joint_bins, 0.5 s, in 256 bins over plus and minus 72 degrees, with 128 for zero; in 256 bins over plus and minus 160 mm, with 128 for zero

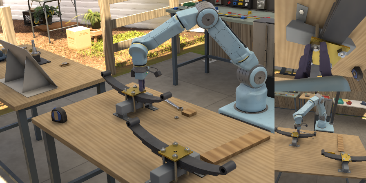R joints 16 33 -21 90 -6 69 -2, 529 -276 123, 1 -1 -100, 85 53 0, 16. Torso joints 474. Camera 1645 1116 824, -57 -73 -37, -77 64 -7

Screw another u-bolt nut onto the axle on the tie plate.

121 131 116 127 135 130 159 23 128
